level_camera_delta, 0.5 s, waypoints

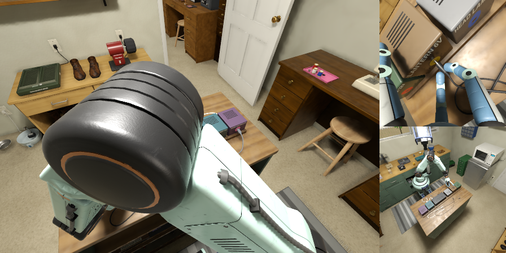R -272 608 249, -14 80 58, 57 54 -62, 70, tips 0 -107 132, 13 4 148, -8 -1 143. Base. Camera 1527, 0 75 67, 100 0 0

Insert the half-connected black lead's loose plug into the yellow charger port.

R498497502500500500485i486496493m515499492 B500500500
